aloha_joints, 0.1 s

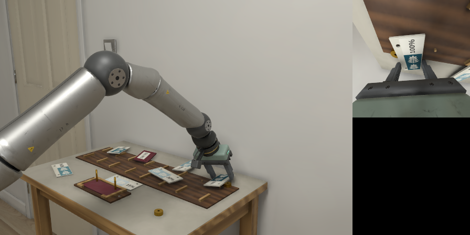R joints 15 49 11 77 -16 25 -10, 769 -107 23, 50 -6 -86, -17 97 -17, 55. Torso joints 441. Base. Camera -134 -690 466, 74 64 -22, 65 -76 -1
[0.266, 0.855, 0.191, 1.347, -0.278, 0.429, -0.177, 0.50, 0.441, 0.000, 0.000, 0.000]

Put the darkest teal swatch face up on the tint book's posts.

[0.266, 0.855, 0.191, 1.347, -0.278, 0.429, -0.176, 0.41, 0.441, 0.000, 0.000, 0.000]
